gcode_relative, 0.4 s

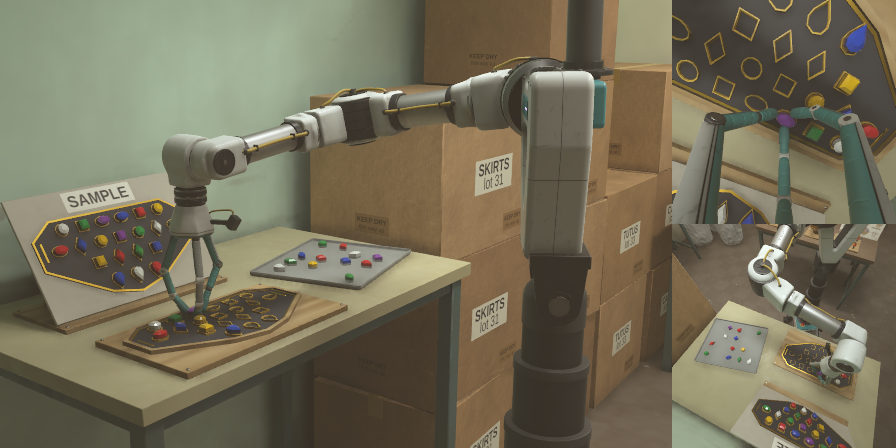R 649 -141 29, 0 0 -100, 52 85 0, 21, tips 0 -17 199, 15 9 199, -14 8 199. Base. Camera 156 1377 569, 14 -96 -23, -99 -15 0

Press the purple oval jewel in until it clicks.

G91 G1 X-15.2 Y2.7 Z13.3 A0.0 B0.0 C0.0 S32.1
M100 (thumb) 0.0 -4.6 0.1
M100 (index) 5.4 3.0 0.1
M100 (middle) -5.9 3.5 0.2
